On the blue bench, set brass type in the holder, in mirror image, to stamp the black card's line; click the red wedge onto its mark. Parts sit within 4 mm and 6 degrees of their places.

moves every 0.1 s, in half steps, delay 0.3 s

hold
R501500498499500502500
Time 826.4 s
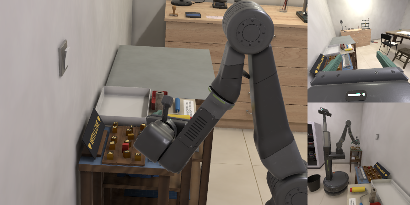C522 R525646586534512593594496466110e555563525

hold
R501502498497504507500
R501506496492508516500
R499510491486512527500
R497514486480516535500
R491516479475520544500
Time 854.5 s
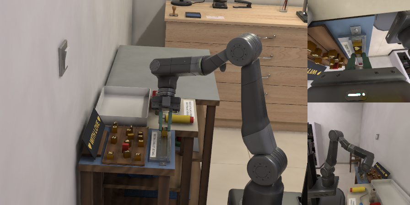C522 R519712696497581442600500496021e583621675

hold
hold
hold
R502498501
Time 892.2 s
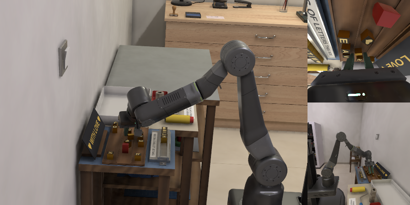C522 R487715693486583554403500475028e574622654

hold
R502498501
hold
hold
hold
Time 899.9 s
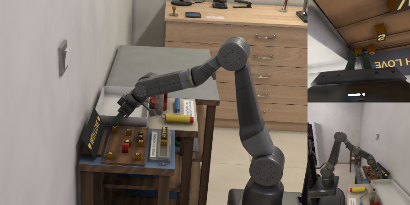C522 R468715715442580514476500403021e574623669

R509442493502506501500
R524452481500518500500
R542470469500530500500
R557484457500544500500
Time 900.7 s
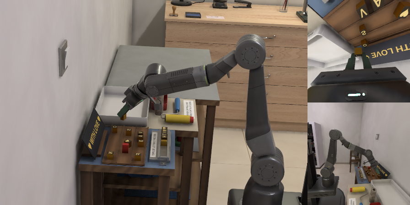C522 R480702706449580532447500415021e589617661

R602500423499580502500
R604502422500582500500
R596508427498576499500
R581516439498564499500
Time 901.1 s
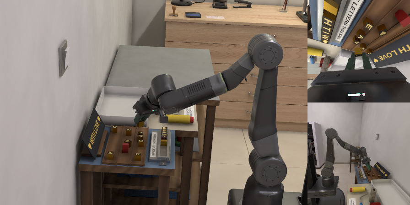C522 R500702691472580554411500454021e599616656

R557522457498546499500
R534524472499528497500
R518520487499514497500
R506512496498506499500
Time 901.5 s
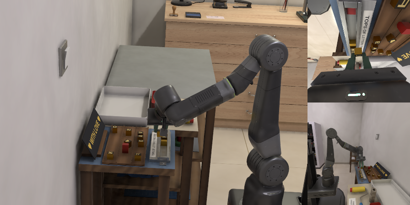C522 R517705678498579561400499498021e598616653

hold
hold
R500502500
R502508501
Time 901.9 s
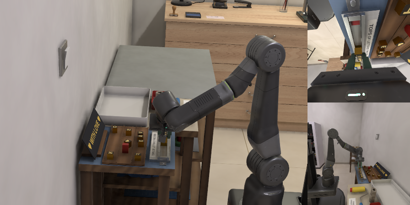C522 R519707676502580560400500504021e596616652

R502514501
R500518500
R500518500
R501516498
R503514499
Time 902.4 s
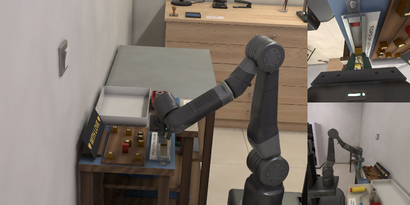C522 R519710676502580560400500504021e595616651

R500510500
R502506501
hold
hold
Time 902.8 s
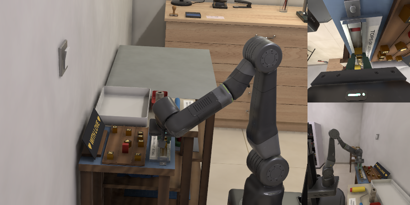C522 R519713676502580560400500504021e593617651

hold
hold
R502500501500500500512
hold
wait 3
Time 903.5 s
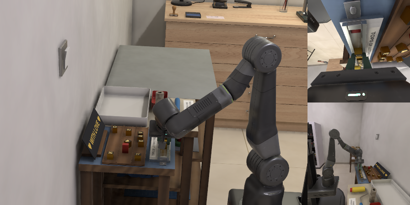C522 R519714676502580560400500504021e593617651

hold
R500498500
R500488500
R500476500
R497464501500496500500
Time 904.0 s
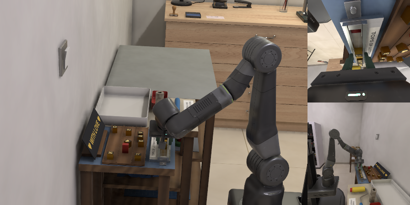C522 R519714676502580560400500504033e593617651

R492458505500490500500
R479466516500476500500
R460478526500460500500
R440490539500440500500
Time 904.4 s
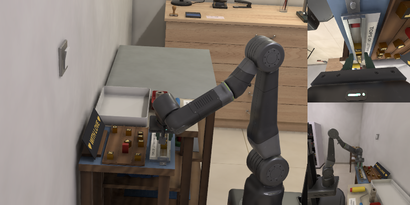C522 R518707677500580560400500501033e597616652

R424496548500424500500
R416500552500412500500
R414500551500410500500
R425498546499420502500
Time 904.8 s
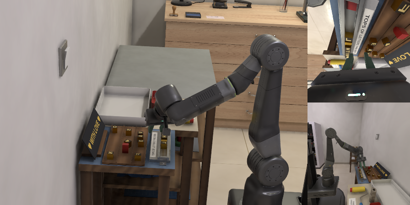C522 R506704684476580555408500460033e601615655

R437498538501434503500
R445500533501442503500
R448502532500444500500
R449504532500444500500
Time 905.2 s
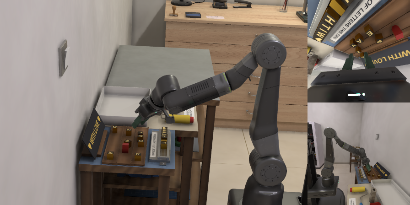C522 R490704694450580532445500416033e599616658

R450506530500444500500
R452508527502446501500
R455510524502450501500
R468510518500462500500
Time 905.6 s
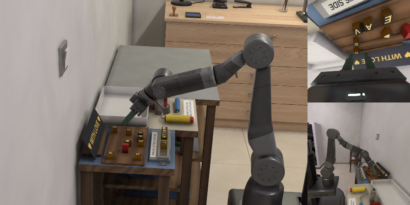C522 R479705701441580509483499401033e589617662

R483506511500478500500
R495502502500490500500
hold
hold
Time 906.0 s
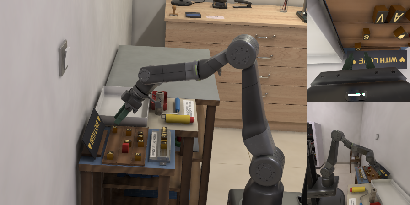C522 R471708705441580493511500401033e580621668

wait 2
R503508499
R503518499
R502526501
R502528501
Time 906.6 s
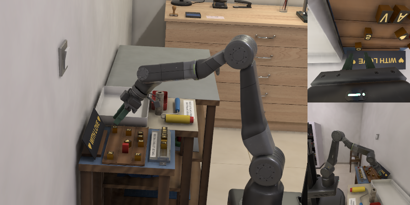C522 R471708705441580492512500401033e579621668

R503524499
R503514499502500501481
R501506498
hold
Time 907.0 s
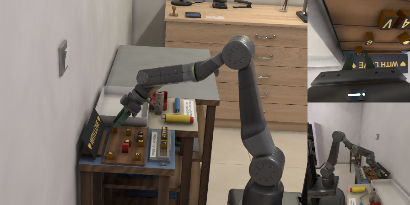C522 R471714705441580492512500401033e577622669

hold
hold
hold
R502496501
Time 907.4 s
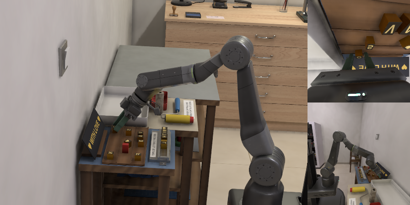C522 R471715705441580493512500401027e577622669

R502482501500500500492
R503466499
R503450497500502500500
R507442494500508500500
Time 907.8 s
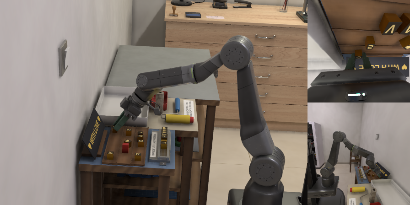C522 R471714705441580493512500401021e577622669

R518452486500518500500
R530468477500530500500
R542486469500544500500
R549496461500552500500
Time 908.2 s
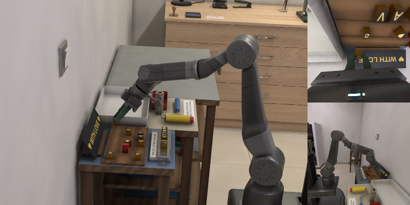C522 R473704704441581497506500400021e583619666

R552498458499554502500
R552498458499556502500
R554500458500556500500
R555500457500558500500
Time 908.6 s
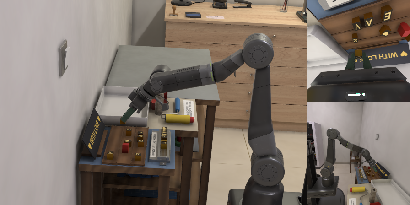C522 R482702696443581518471500404021e595616659

R563498451499568502500
R572498446499578502500
R580498440499584502500
R583502437500586500500
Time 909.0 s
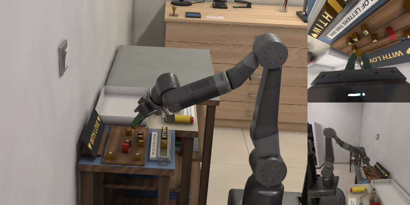C522 R495702687457580541432500427021e602615656

R576508441498580499500
R564514449498568499500
R548522464498548499500
R530524477499530497500
